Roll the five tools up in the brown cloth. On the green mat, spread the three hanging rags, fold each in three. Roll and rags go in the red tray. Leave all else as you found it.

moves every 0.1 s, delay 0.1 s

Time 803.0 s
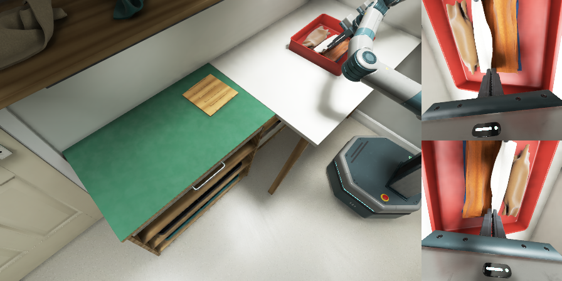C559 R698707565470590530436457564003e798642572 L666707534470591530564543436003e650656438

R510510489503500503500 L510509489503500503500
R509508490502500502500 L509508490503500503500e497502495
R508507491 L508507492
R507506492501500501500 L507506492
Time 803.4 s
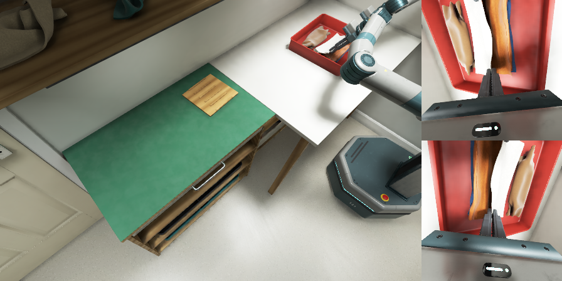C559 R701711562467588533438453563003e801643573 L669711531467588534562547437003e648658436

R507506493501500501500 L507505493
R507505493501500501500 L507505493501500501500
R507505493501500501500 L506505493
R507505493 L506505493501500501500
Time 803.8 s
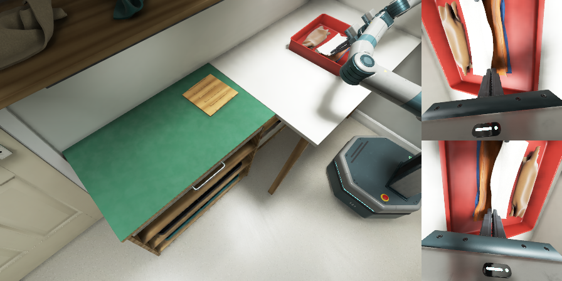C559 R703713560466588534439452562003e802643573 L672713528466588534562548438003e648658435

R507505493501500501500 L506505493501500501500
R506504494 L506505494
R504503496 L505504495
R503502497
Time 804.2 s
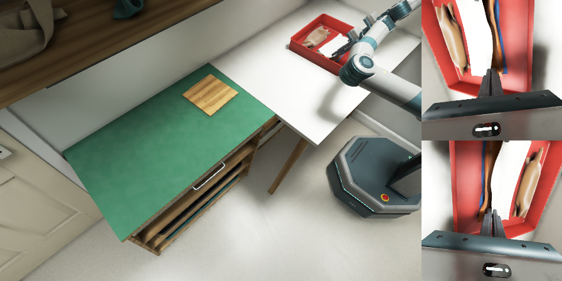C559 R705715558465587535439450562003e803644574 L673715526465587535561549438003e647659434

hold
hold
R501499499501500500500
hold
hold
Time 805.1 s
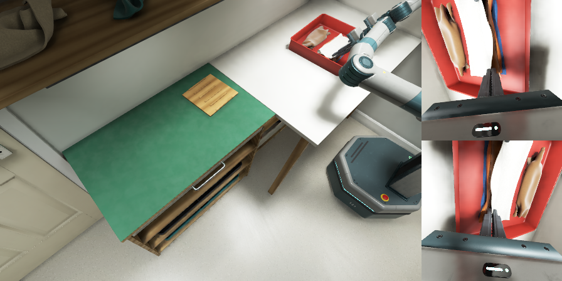C559 R706716557465587536439450561003e803644574 L674715526465587536561550438003e647659434

L500499499
L500499498
R501499498 L501499498
R502499497499500499514 L502500497499500498515
R502499497496500497500 L502499496496500496500
R504499495494500494506 L504499495494500494518
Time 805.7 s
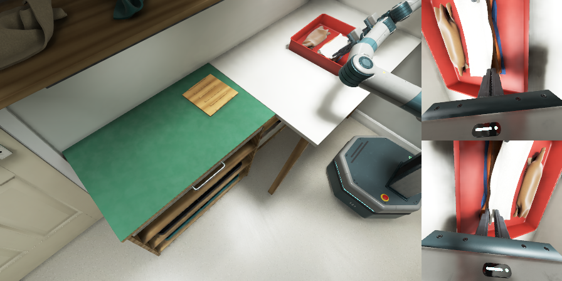C559 R706716557465587535439451562017e803644574 L674716525466587535561549438003e647659434

R506499493492500492500 L507499493492500492500
R508499490491500491500 L509499491491500491500
R509499490490500491500e494498497 L510499490490500490500
R509497490491500491504 L509497490491500491504
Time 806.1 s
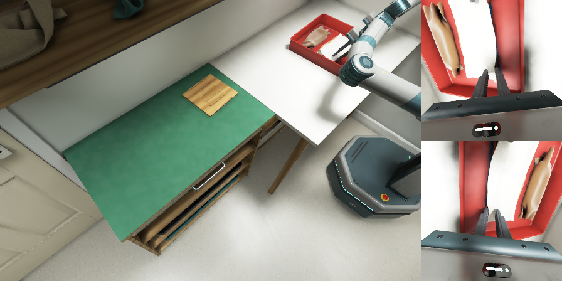C559 R708716555474593526435463566021e802644574 L676716523474593526565537434021e648659434

R508493492492500492500 L508493492492500492500
R505487495494500494504 L505487495494500494504
R502482498 L502483498
R499479501499500499505 L498479501499500500505
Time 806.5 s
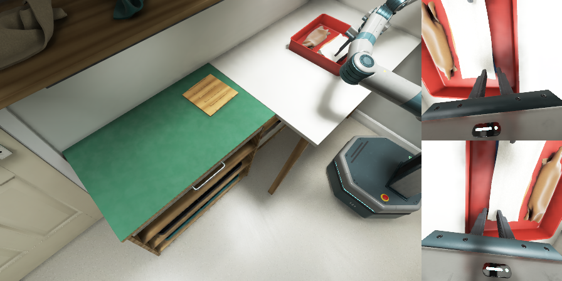C559 R710713553482597518432475569029e801642573 L678713521483597518568525431029e648658436

R496476503501500501500 L496476504502500502500
R494474506503500503507 L494474506503500503507e504485500
R492473508505500504500 L492473507504500504500
R491473509505500505506 L491473508505500505506
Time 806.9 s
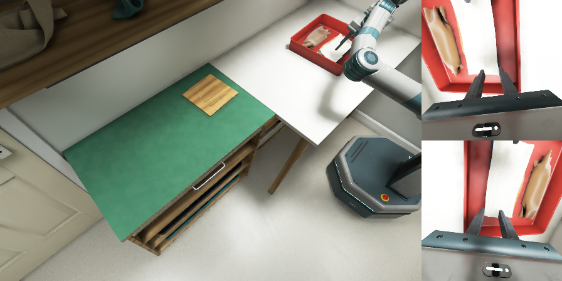C559 R709705554481596519432473568041e801639571 L677705523481596519568527432041e650654436

R491473509506500505500 L491472509506500505500
R492474508505500505503 L492475508505500505503
R493478506504500504500 L493479507504500504500
R496485504503500503500e500493496 L496485504503500503500
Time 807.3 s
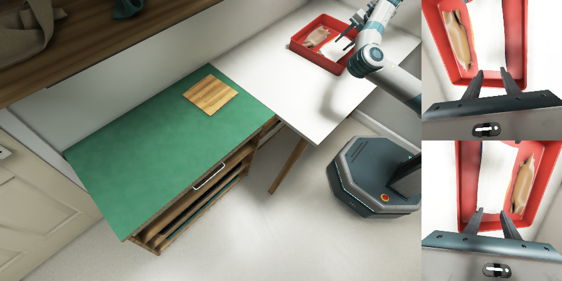C559 R705696557475594525434465567050e802636570 L674696526476594525566535433050e651649435

R498492502 L498492502
hold
hold
hold
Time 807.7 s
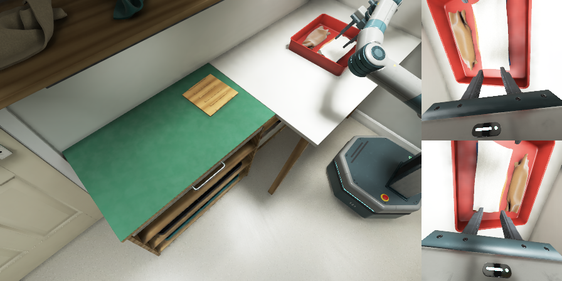C559 R705694558474593526435463566050e802634569 L673694527474593527565537434050e651648435

R503495497500500500507 L502495496500500500507
R505490495499500499521 L503490492499500499521
R509483492498500498500 L504482488498500499500
R511478490498501498514 L505477484498500498514
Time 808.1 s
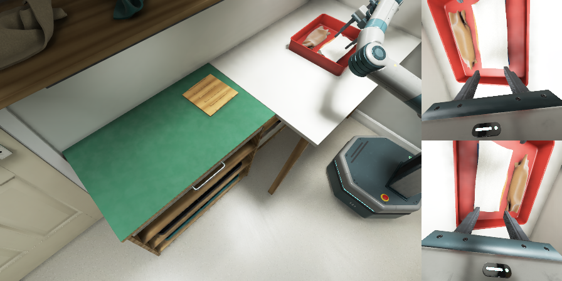C559 R705692558474593526434463566071e803633569 L673692525475593526566536434071e651647435

R514476488497501498500 L507475482497500498500
R515475487497500497512 L509476480497499497511
R517476484497500496500 L512476479496499497500e504484493
R520477481496500496509 L515478477496500496510e504483492
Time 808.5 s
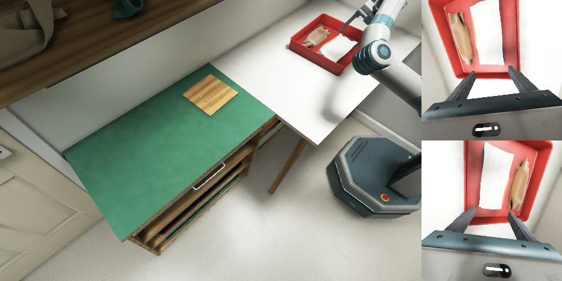C559 R710684554477595523434468567097e805630567 L676684519477595523567532433096e652643432

R523480478496500496500 L519479475495500496500e507476489
R525482476495500495509 L523481474495500495509e507476489
R525483474495500495500 L525482474495500495500e507480491
R526484473495500495509 L526484474495500495509e506484493
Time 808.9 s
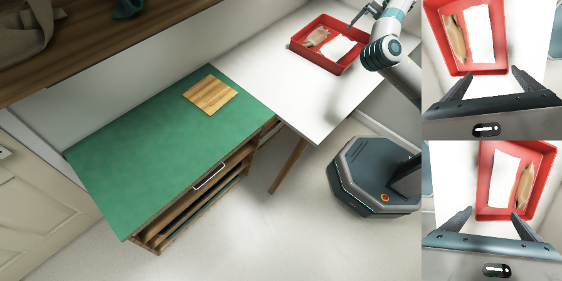C559 R718677546482597518432474569115e807625566 L682677511482597518568526431115e654635428

R525484473495500495500 L526485473495500495500e508479490
R525484474495500495504 L526484474495500495504e509477489
R522486478495500495500 L522486477496500496500e508482491
R518489483 L517489483496500497500
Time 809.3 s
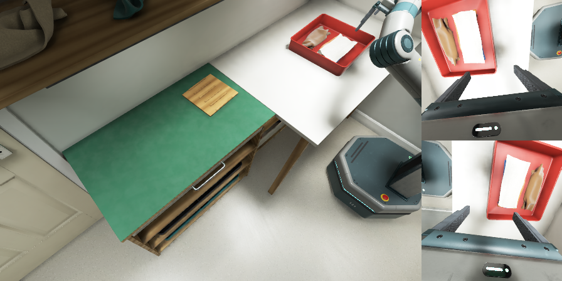C559 R726672538487598513431482570128e810622564 L691672503487598513569518430128e657628424

R510494489498500497500 L510494489
R505497494
L502498498500500499500
hold
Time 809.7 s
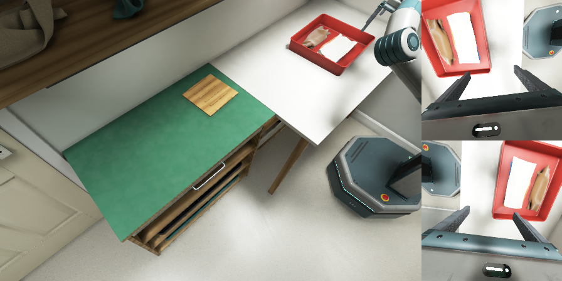C559 R729670534490599510431486571128e811620563 L694670499489599510570515430128e658625423

hold
hold
hold
hold
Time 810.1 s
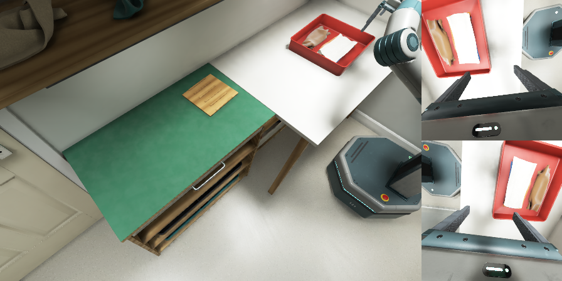C559 R730670534490599510431486571128e811620563 L694670499490599510570514430128e658625423

hold
hold
hold
hold
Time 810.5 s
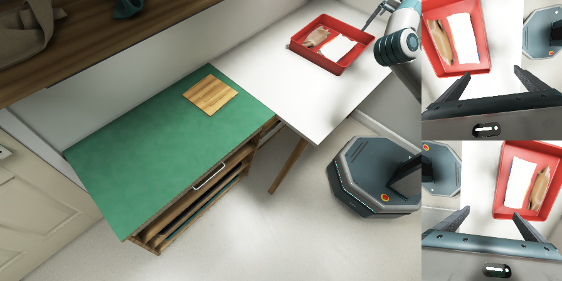C559 R730670534490599510431486571128e811620563 L694670499490599510570514430128e658625423

done
